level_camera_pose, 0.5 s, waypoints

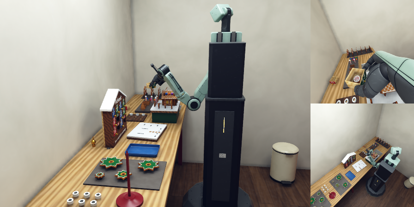R -27 460 2181, -60 70 39, 55 0 84, 33, tips 19 21 148, 19 92 150, 8 54 75, -13 52 67. Base. Camera 1611, -1 28 96, 100 2 0
R493615795440570539555500584033t500500500i500500500m500500500r500500500 B500500500

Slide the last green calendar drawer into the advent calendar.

R477630767439570537552500585018t502519497i502481497
